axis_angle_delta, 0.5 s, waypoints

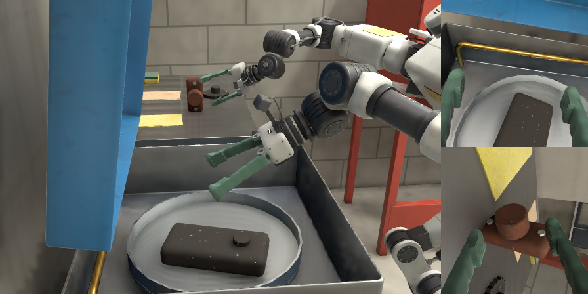R 788 -500 193, 81 -41 -43, 46 -2 89, 80. L 823 245 246, 87 -2 -50, -2 -100 0, 124. Camera 875 1054 671, -7 -91 -41, -100 8 -1

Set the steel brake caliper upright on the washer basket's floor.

right position: 5.2 -2.5 -2.9; rotation: -0.04 0.13 0.99 1.6
left position: 0.0 0.0 0.0
